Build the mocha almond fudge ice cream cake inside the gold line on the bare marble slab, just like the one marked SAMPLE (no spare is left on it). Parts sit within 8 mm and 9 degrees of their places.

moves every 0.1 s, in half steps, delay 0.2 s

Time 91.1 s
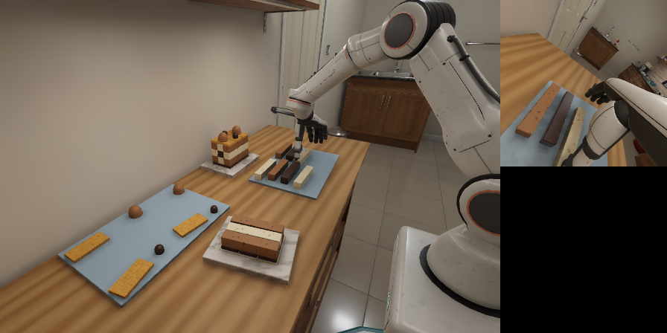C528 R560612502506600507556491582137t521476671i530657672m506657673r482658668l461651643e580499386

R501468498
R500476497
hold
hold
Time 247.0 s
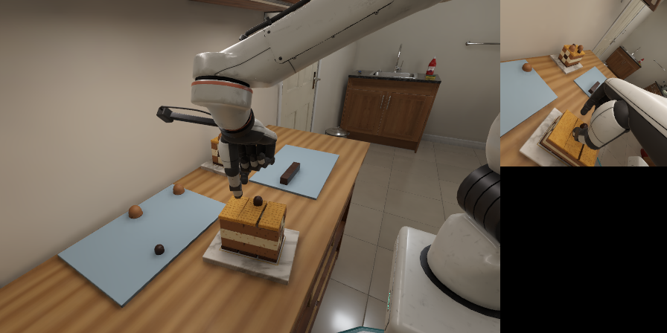C528 R487579374501600501523499597021t521538677i522595678m509564602r486559592l469555584e579478332

R407530483500488503500r500499501
R415542484500490503500m499499502r500499501
R421554486500490503500
R423564486499490504500
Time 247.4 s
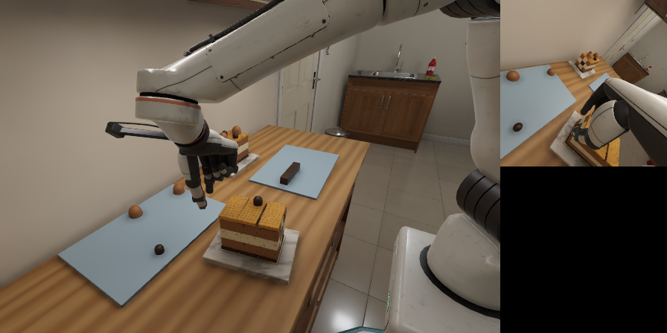C528 R466586370502600502515498599020t521538677i522595678m509563604r486557593l470555585e562485332

R426568486499490504500
R426568486499490504500
R432562488499490504500
R442554488500492503500
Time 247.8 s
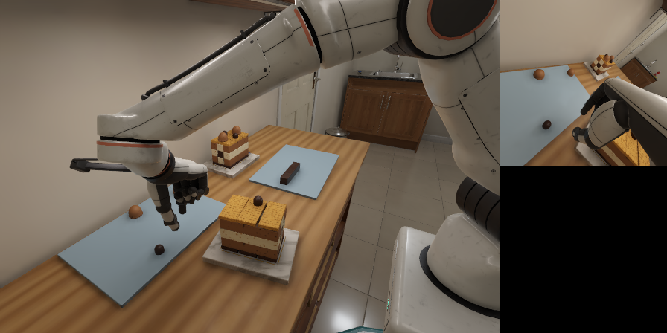C528 R448601367501600501508499600020t521538677i522595678m508562605r486557594l470555585e546497331

R458538491500494503500
R474524497
R490508500
hold
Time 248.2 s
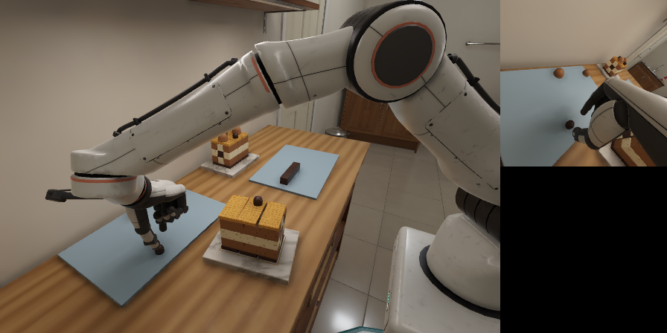C528 R438610365501600502504498600020t521538677i522595678m508562605r486557594l470555585e537506330

hold
hold
R500520500499500502500
R500540500
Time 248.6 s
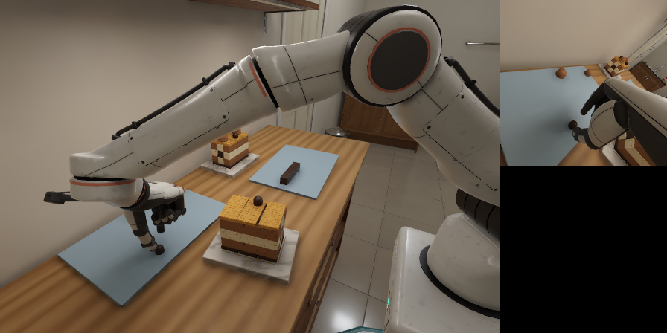C528 R438611365500600501504499600020t521538677i522595678m508562605r486557594l470555585e537506330

R501542498499498502500i501500500
R503528500m499500500
R504512501
hold
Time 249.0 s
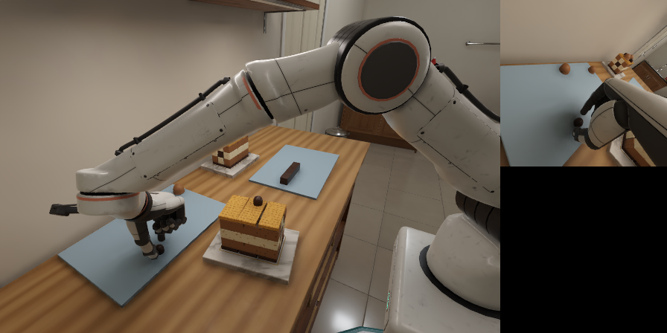C528 R437619365500600501503499600020t521538677i523595678m508562605r486557594l470555585e535509330

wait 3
Rt500505500i500497500
hold
Rt500505500
Rt500504500i500497500
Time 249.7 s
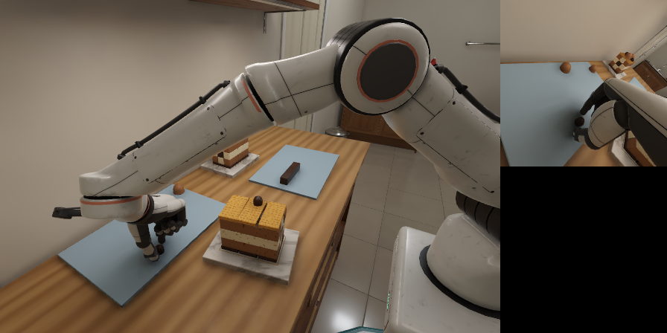C528 R437619365499600501503499600017t521540677i523594678m508562605r486557594l470555585e535509330

Rt500504500i500497500
Rt500504500i500497500
Rt500504500i500496500
Rt499504500i500496500
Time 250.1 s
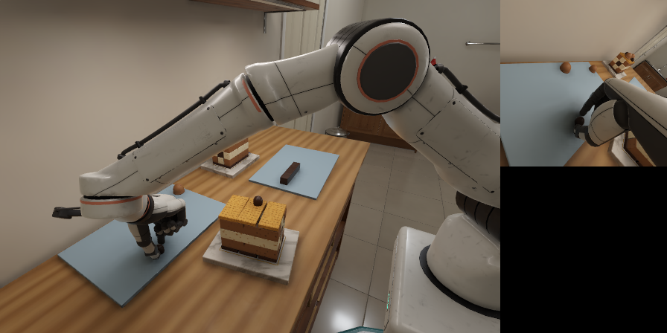C528 R437619365499600501503499600010t522545677i523591678m508562605r486557594l470555585e535509330

Rt499500500i499500500
Rt500503499i500497499m500500499r500500499l500500499
Rt501504498i500496498m500500495r500500496l501500496
Rt501506498i500494498
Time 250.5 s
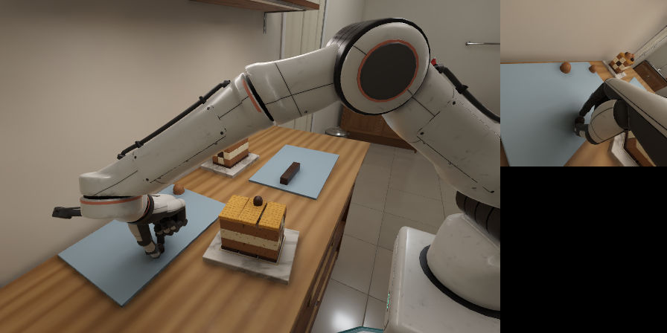C528 R437619365499600501503499600008t521547677i523590678m508562605r486557594l470555585e535509330

R503494500t501505499m501500495r500500496l501501496
R502486501i499496499m501500496r500500496l501501496
R503472500m501500496r500500496
R507458501m500500496r500501497l500501497
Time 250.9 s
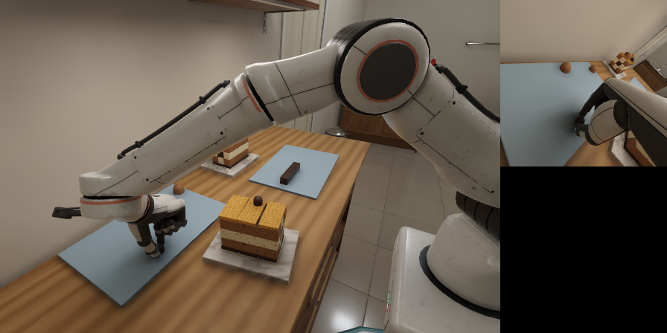C528 R437619365500600501503499600006t521548676i523588677m508562600r486557589l470556580e535509330

R518444500
R534436500m500500498r499502498l500501498
R552432499
R572428500
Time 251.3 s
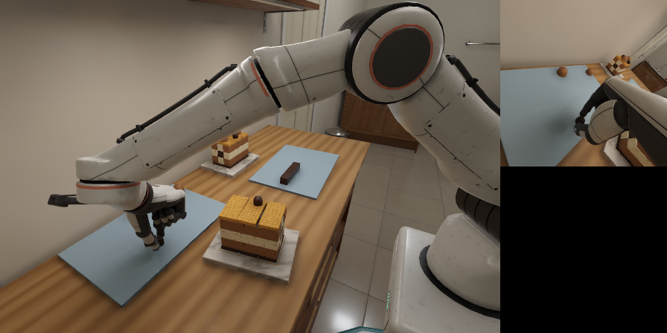C528 R440609364499600501503499600006t522548677i522588678m509563595r486558585l470557577e541502330

R582428501
R585428500
R588434500
R594442500
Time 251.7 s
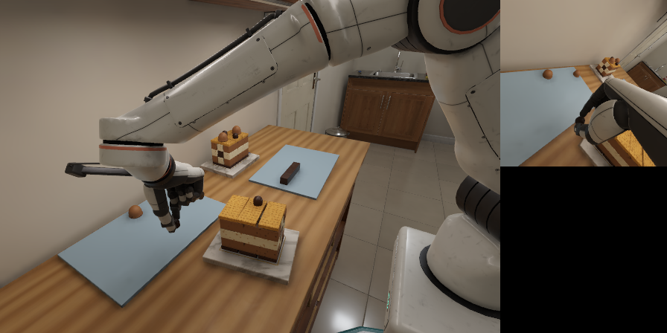C528 R455594364498600501503499600006t522548677i522588678m509563595r486559584l470557576e558487330

R598458498
R602474499t499505498m500500499r500501499
R604488500
R601496500
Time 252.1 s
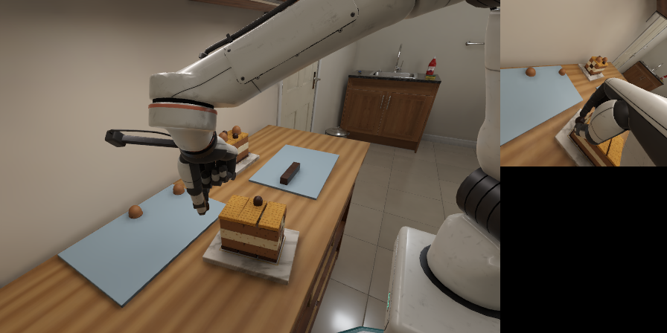C528 R475583364498600501503499600006t522548677i522588678m509563595r486559584l470557576e579478330

R581500499
R555500499
R531500500
hold
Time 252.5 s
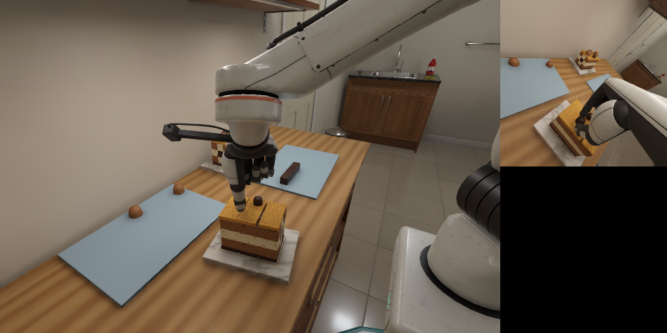C528 R494582363498600501503499600006t520548676i522588678m509563594r486559584l470557576e594474330

hold
hold
hold
R503512500
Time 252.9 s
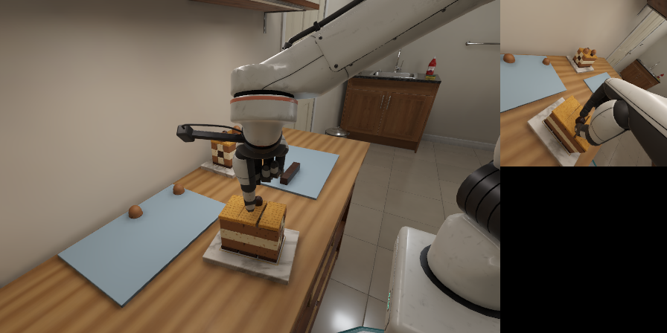C528 R497582363499600501503499600006t520548676i522588678m509563594r486559584l470557576e595474330

R501526498501500498500
R501530498
R503524500
R504516501
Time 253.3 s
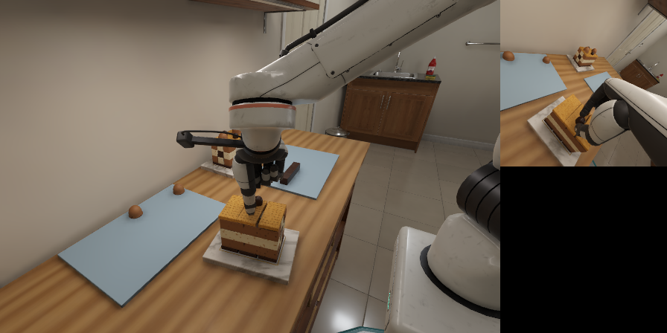C528 R496586363500600501503499600006t520548676i522588678m509563594r486559584l470557576e592474329

R502510501
hold
hold
hold
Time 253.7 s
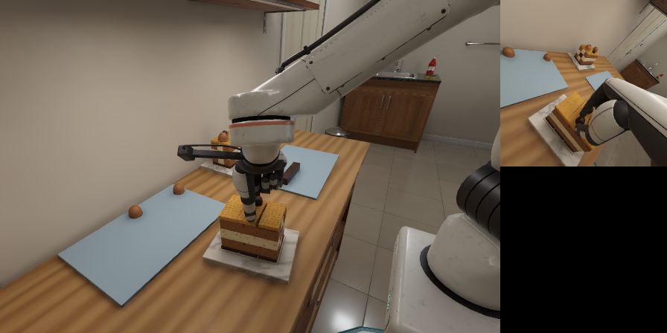C528 R497589363500600501503499600006t520548676i522588678m509563594r486559584l470557576e591474329

R502500501t500502500i500498500
Rt499500500i500499500
Rt500499500i500501500
Rt500498500i500502500
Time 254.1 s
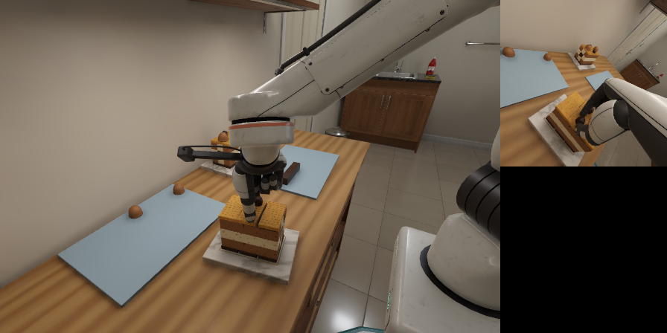C528 R496589363500600501503499600007t520548676i522589678m509563594r486559584l470557576e591474329

Rt501498500i500503500
R503496500t501497500i500503500
R503490500t501490500i500509500m500500503r500499503l500499502
R502482501t500484500i499513500m500499508r500498507l501497504
R497470503t500486500i499510500l501497504
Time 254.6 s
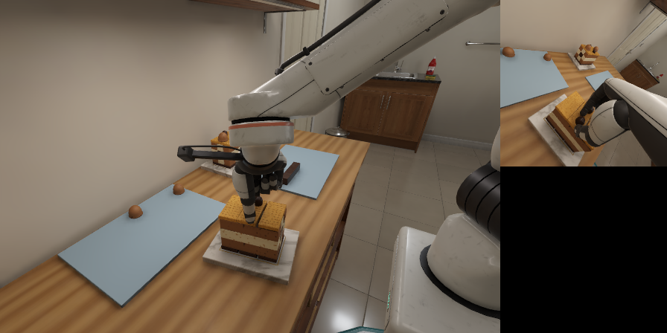C528 R497589363500600501503499600014t521543676i522594678m509562594r486559584l469557576e591474329

R493460505m500500507r500499506l501498504
R479462513499498502500t501497500
R458472522499496504500m500500503r500500503l501500502
R434488533499494504500l500501502
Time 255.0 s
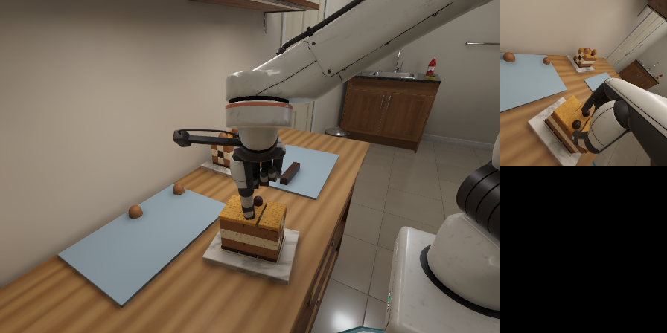C528 R494581364499600501502499600032t520529676i521604678m509562603r486557592l470554581e593474330

R417500541501492506500
R410510543499492507500l500501502
R410516543501492508500
R412522544501492508500
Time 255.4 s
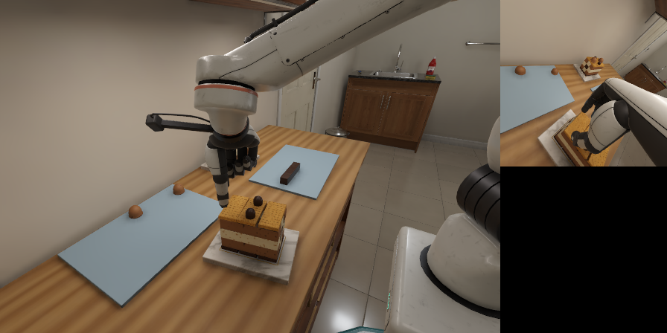C528 R477581372496600500497500600033t521529676i521604678m509561605r486557593l470555583e581477332

R410528543500492510500
R412534544501492511500
R413538542501494511500
R413538542500494510500
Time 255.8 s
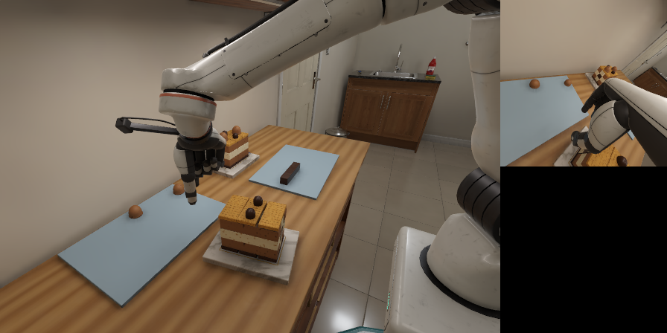C528 R456587382492600499491500600033t521529676i521604678m509561605r486557593l470555584e565484336

R414538541501492508500
R415538544502492510500
R413538542501492511500
R413538542498492512500
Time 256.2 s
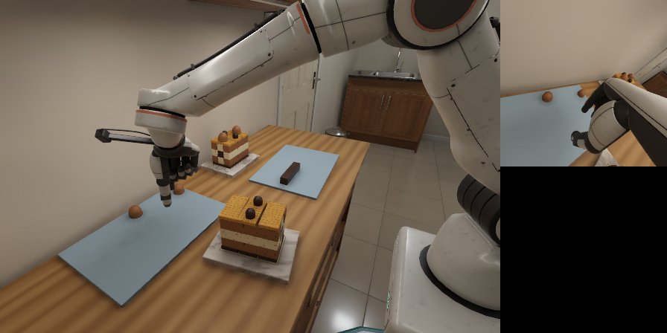C528 R437596391488599499485500599033t521529676i521604678m509561605r486557593l470555584e549495341

R414538541500492510500
R421534539500494510500
R431530534500496510500
R447522526501496508500
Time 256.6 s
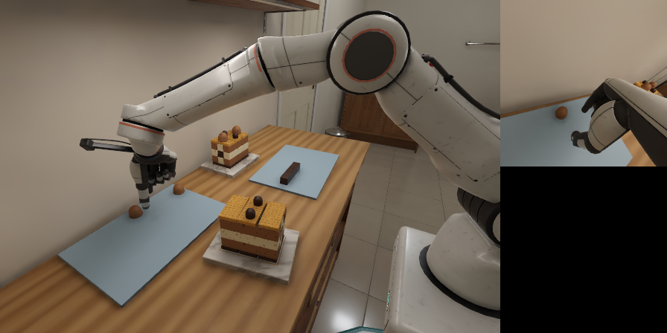C528 R418604400483599496480500598033t521529676i521604678m509561605r486557593l470555584e536510347

R469512516
R488502508
hold
hold
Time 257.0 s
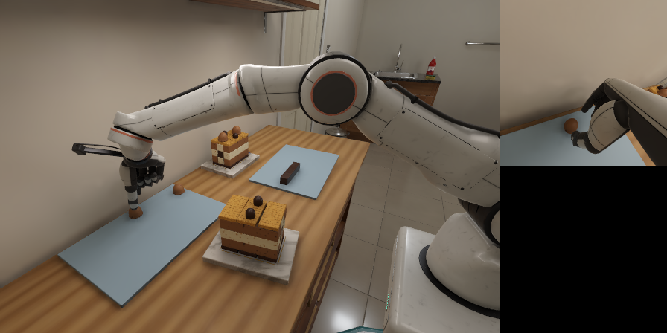C528 R409608404481598496478499598033t521529676i521604678m509561605r486557593l470555584e531519350

hold
R494520498500498503500
R487540497
R490546497
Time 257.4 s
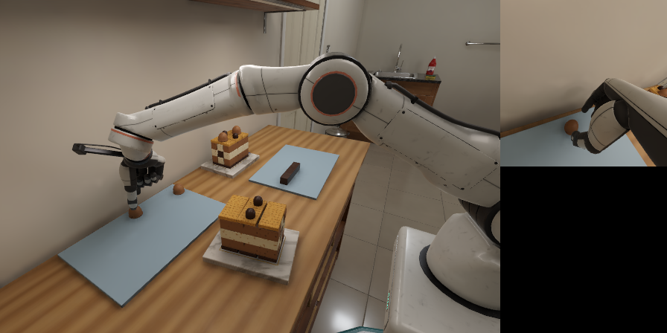C528 R409609404479598497478499597033t521529676i521604678m509561605r486557593l470555584e531520350

R494534498
R501522498
R503516500
hold
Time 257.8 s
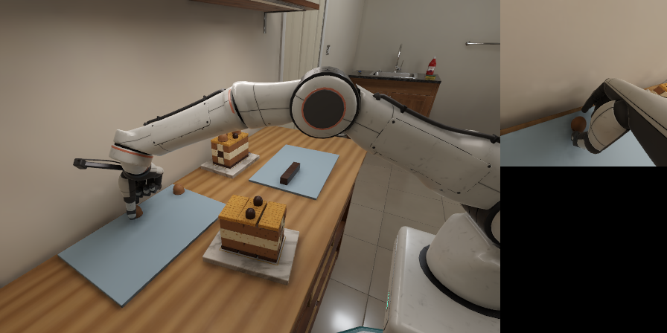C528 R407618404479598496477499597033t521529676i521604678m509561605r486557593l470555584e528525350

hold
hold
hold
Rt500502500i500497500
Rt500504500i500495500
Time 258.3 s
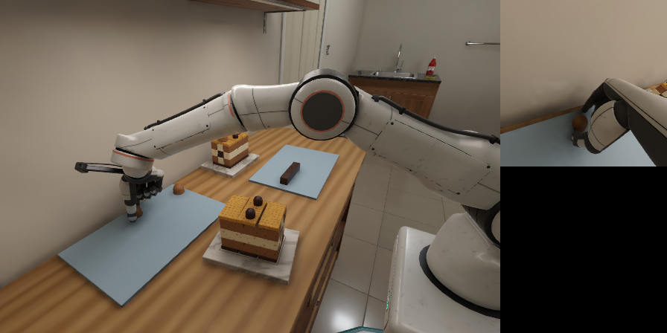C528 R407619404479598497477499597032t521529676i521603678m509561605r486557593l470555584e528525350

hold
Rt500504500i500495500
Rt500503500i500495500
Rt500503500i500495500
Rt500503500i500495500m499500501
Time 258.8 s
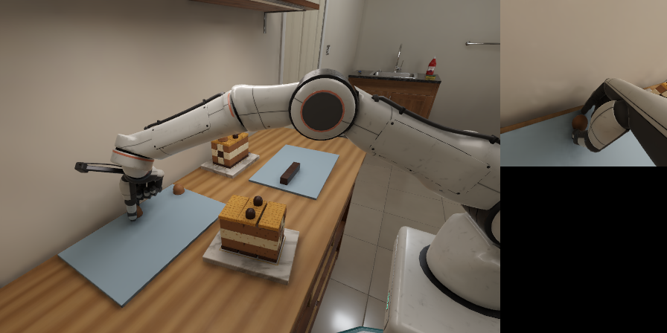C528 R407619404479598497477499597025t521534676i522598678m509561605r486557593l470555584e528525350

Rt500503500i500495500
Rt500503500i500495500
Rt500504500i500495500
Rt500501500i500498499
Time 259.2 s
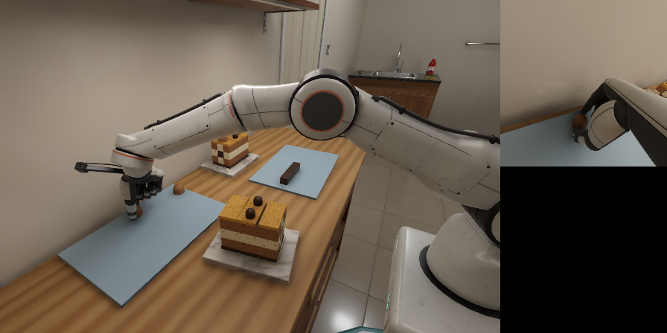C528 R407619404479598497477499597019t522537676i522592678m509561605r486557593l470555584e528525350

Rt500504499i500495498m500501497r500500497l500501498
Rm500500495r500500496l501501496
R503490500t500506499i500494499r500500496
R503480500i500495499m500500495r500500496l501501496
R506466499m500500496r500500496l500501497
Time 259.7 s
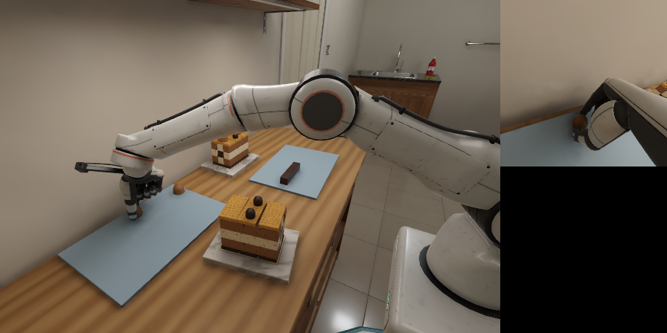C528 R407619404479598496477499597019t522537676i522591678m509562602r486557590l470556581e528525350

R511456499m500500496r500501496l500501497
R528448492m500500496l500501497
R547446484r499502498
R569452476
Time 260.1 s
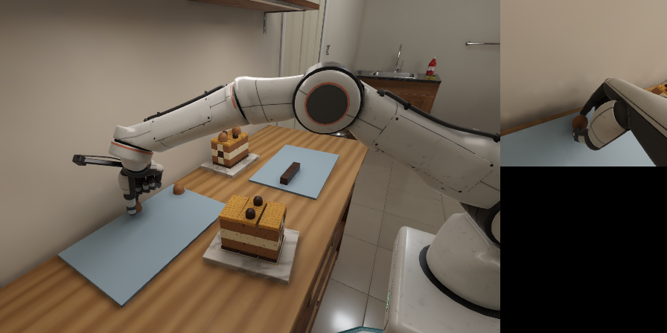C528 R408611403479598497477498597018t521537677i521591678m509562597r486558586l470557578e532518349

R587456470
R596458468
R599458465
R596460465
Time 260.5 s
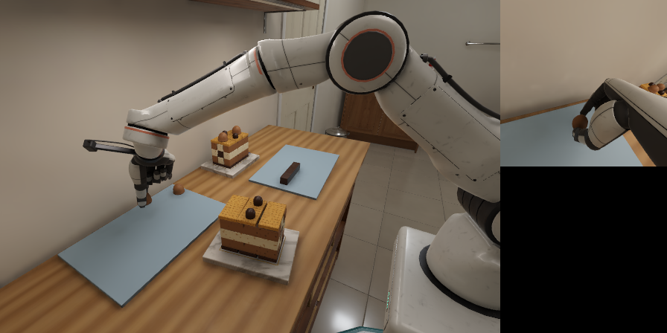C528 R424601397478597497477498597018t521537677i521591678m509562595r486559584l469558576e546499345

R596460465
R599460468
R599458468
R595460467
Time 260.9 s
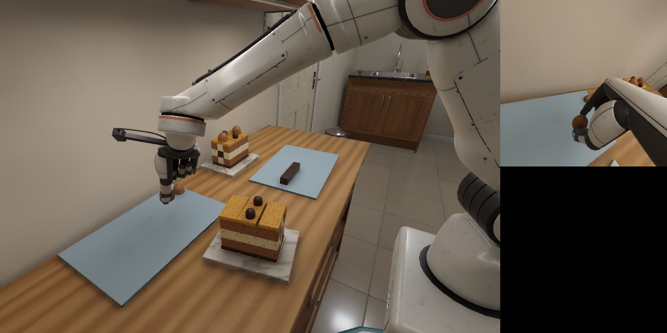C528 R444592390477597497477498597018t521537677i521591678m509562595r486559584l469558576e565484339

R596462465
R599468465
R601476466
R594486468
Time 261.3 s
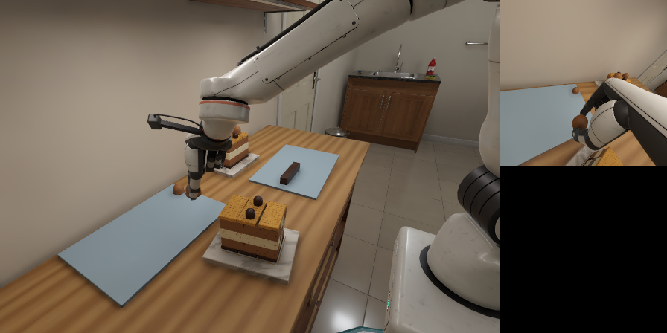C528 R465584382477597497477498597018t521537677i521591678m509562595r486559584l469558576e585476334

R583492472
R561496480
R539498488
R518498494
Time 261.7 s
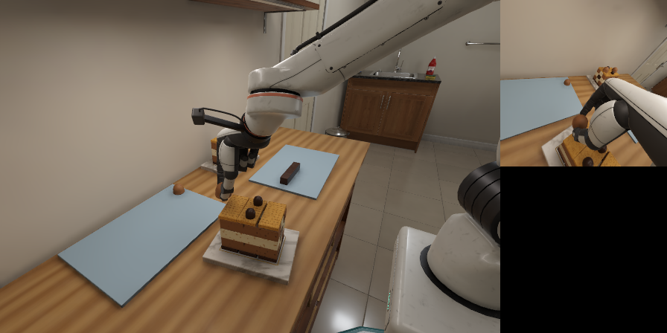C528 R484581375478597497477498597018t521537677i521591678m509562595r486559584l469558576e603473330

hold
hold
hold
hold
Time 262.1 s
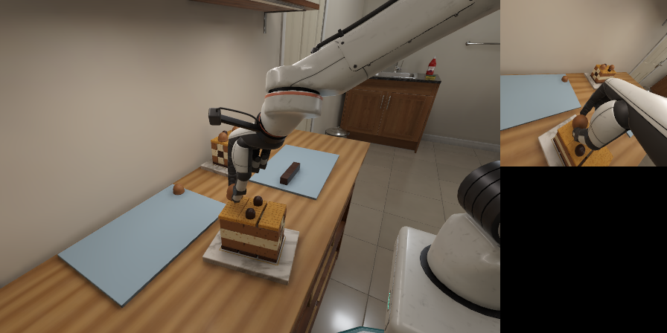C528 R487581374478598497477498597018t521537677i521591678m509562595r486559584l469558576e605473330

hold
R500514503
R500528503
R500532503
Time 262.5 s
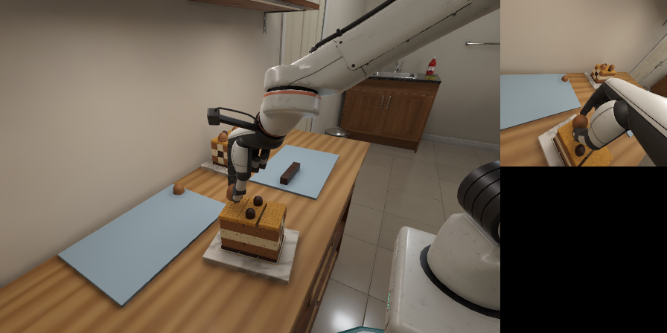C528 R487582374479598496477499597018t521537677i521591678m509562595r486559584l469558576e604473330

R502526501
R503516503
R502510501
hold
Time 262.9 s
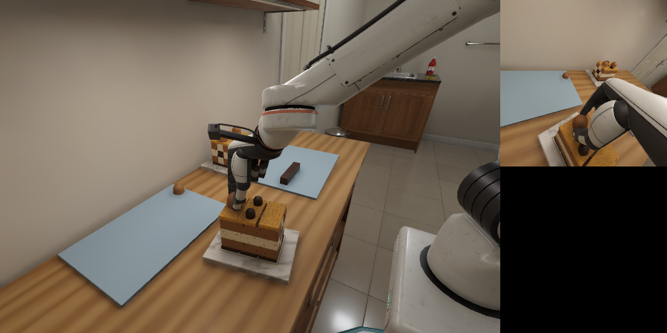C528 R487588374479598496477499597018t521537677i521591678m509562595r486559584l469558576e600473331

hold
hold
hold
R502500501t500503500i500498500
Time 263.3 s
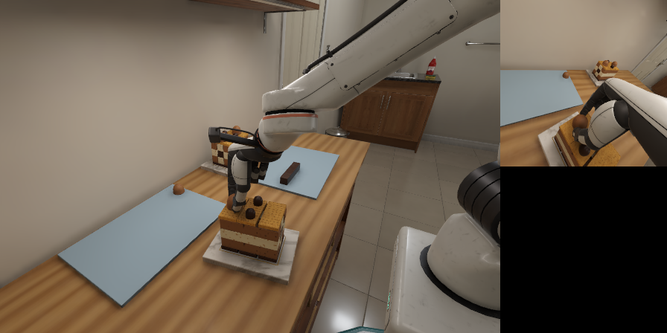C528 R487589374479598496477499597018t521537677i521591678m509562595r486559584l469558576e600473331

Rt500499500i500499500
Ri500501500
Rt500498500i500502500
Rt500498500i500503500
R503496500t500497500i500503500
R503490500t500492500i500510500m500500503r500500503l500499502
